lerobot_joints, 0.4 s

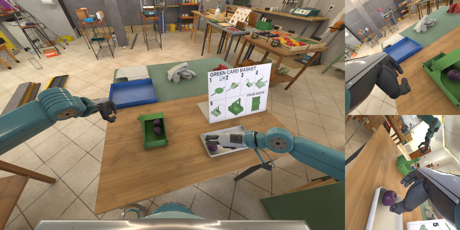R joints 26 70 -46 122 84 -32 -53, 393 -205 900, 34 14 -93, 16 97 21, 68, tips 15 5 125, 21 88 125, 4 88 125. L joints 47 64 -45 125 46 -72 71, 483 259 994, 6 -27 -96, -98 -21 0, 7, tips 17 -31 107, 18 -63 108, 6 -44 75. Torso joints 335. Base. Head 0 48. Camera 137 0 1389, 67 0 -74, 0 -100 0
{"right_j1.pos": 25.5, "right_j2.pos": 69.6, "right_j3.pos": -45.8, "right_j4.pos": 122.3, "right_j5.pos": 84.0, "right_j6.pos": -32.1, "right_j7.pos": -53.4, "right_grip.pos": 71, "right_thumb_x.pos": 14.8, "right_thumb_y.pos": 5.2, "right_thumb_z.pos": 124.6, "right_index_x.pos": 21.5, "right_index_y.pos": 88.0, "right_index_z.pos": 125.4, "right_middle_x.pos": 4.0, "right_middle_y.pos": 88.3, "right_middle_z.pos": 125.5, "left_j1.pos": 47.2, "left_j2.pos": 63.5, "left_j3.pos": -44.7, "left_j4.pos": 124.8, "left_j5.pos": 45.7, "left_j6.pos": -71.8, "left_j7.pos": 70.8, "left_grip.pos": 7, "left_thumb_x.pos": 17.4, "left_thumb_y.pos": -31.2, "left_thumb_z.pos": 106.7, "left_index_x.pos": 17.9, "left_index_y.pos": -62.6, "left_index_z.pos": 107.9, "left_middle_x.pos": 6.2, "left_middle_y.pos": -43.5, "left_middle_z.pos": 74.6, "t1.pos": 335.2, "forward.pos": 0.0, "left.pos": 0.0, "turn_left.pos": 0.0, "pan.pos": 0.1, "tilt.pos": 48.1}

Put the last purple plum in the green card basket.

{"right_j1.pos": 24.3, "right_j2.pos": 65.1, "right_j3.pos": -47.6, "right_j4.pos": 115.9, "right_j5.pos": 85.2, "right_j6.pos": -30.9, "right_j7.pos": -59.9, "right_grip.pos": 71, "right_thumb_x.pos": 14.9, "right_thumb_y.pos": 5.0, "right_thumb_z.pos": 124.6, "right_index_x.pos": 21.5, "right_index_y.pos": 88.1, "right_index_z.pos": 125.4, "right_middle_x.pos": 4.1, "right_middle_y.pos": 88.5, "right_middle_z.pos": 125.5, "left_j1.pos": 47.2, "left_j2.pos": 63.5, "left_j3.pos": -44.7, "left_j4.pos": 124.8, "left_j5.pos": 45.8, "left_j6.pos": -71.8, "left_j7.pos": 70.8, "left_grip.pos": 7, "left_thumb_x.pos": 17.3, "left_thumb_y.pos": -31.2, "left_thumb_z.pos": 106.7, "left_index_x.pos": 17.4, "left_index_y.pos": -62.2, "left_index_z.pos": 107.7, "left_middle_x.pos": 5.3, "left_middle_y.pos": -43.7, "left_middle_z.pos": 74.2, "t1.pos": 335.1, "forward.pos": 0.0, "left.pos": 0.0, "turn_left.pos": 0.0, "pan.pos": 0.1, "tilt.pos": 48.0}
